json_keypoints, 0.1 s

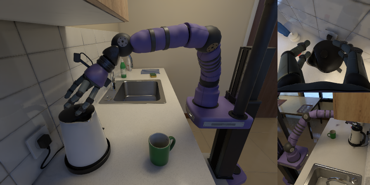R 689 445 261, 65 40 -64, 53 -85 0, 60, tips 19 -44 147, 18 32 146, -18 52 148, -18 -49 148. Camera 435 794 449, 9 -91 -41, -100 -8 -5
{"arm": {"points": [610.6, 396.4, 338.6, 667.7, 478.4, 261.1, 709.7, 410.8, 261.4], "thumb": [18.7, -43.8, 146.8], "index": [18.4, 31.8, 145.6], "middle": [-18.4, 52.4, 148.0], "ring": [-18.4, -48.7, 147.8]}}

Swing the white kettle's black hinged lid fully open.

{"arm": {"points": [611.3, 395.6, 329.1, 663.5, 484.8, 252.2, 714.3, 406.1, 252.5], "thumb": [18.7, -47.3, 146.7], "index": [18.4, 42.7, 146.5], "middle": [-18.4, 50.1, 146.8], "ring": [-18.4, -46.8, 146.6]}}
